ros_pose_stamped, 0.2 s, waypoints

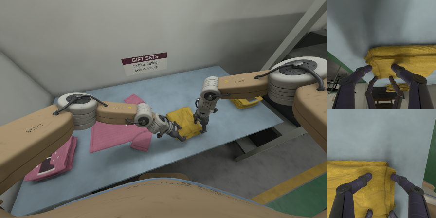R 413 -209 38, 4 -10 -99, -94 -33 0, 43, tips 0 -30 146, 0 29 146. L 374 -106 37, 20 -58 -79, 94 33 0, 44, tips 0 31 146, 0 -30 146. Base. Head 0 52. Camera 94 -1 621, 61 0 -79, 0 -100 0
right_pose: {position: {x: 0.4133, y: -0.2092, z: 0.0378}, orientation: {x: 0.814, y: -0.579, z: 0.044, w: 0.029}}
right_gripper: {position: 0.0431}
right_thumb: {thumb_x: 0.0000, thumb_y: -0.0302, thumb_z: 0.1458}
right_index: {index_x: 0.0000, index_y: 0.0295, index_z: 0.1463}
left_pose: {position: {x: 0.3741, y: -0.1064, z: 0.0366}, orientation: {x: 0.548, y: 0.771, z: -0.188, w: 0.265}}
left_gripper: {position: 0.0437}
left_thumb: {thumb_x: 0.0000, thumb_y: 0.0308, thumb_z: 0.1462}
left_index: {index_x: 0.0000, index_y: -0.0295, index_z: 0.1463}
base: {forward: 0.0000, left: 0.0000, turn_left: 0.000}
head: {pan: 0.002, tilt: 0.908}

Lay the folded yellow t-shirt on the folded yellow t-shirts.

right_pose: {position: {x: 0.4134, y: -0.2092, z: 0.0172}, orientation: {x: 0.816, y: -0.575, z: 0.042, w: 0.030}}
right_gripper: {position: 0.0433}
right_thumb: {thumb_x: 0.0000, thumb_y: -0.0303, thumb_z: 0.1458}
right_index: {index_x: 0.0000, index_y: 0.0297, index_z: 0.1463}
left_pose: {position: {x: 0.3734, y: -0.1057, z: 0.0162}, orientation: {x: 0.542, y: 0.776, z: -0.185, w: 0.265}}
left_gripper: {position: 0.0444}
left_thumb: {thumb_x: 0.0000, thumb_y: 0.0302, thumb_z: 0.1455}
left_index: {index_x: 0.0000, index_y: -0.0304, index_z: 0.1463}
base: {forward: -0.0001, left: 0.0001, turn_left: 0.001}
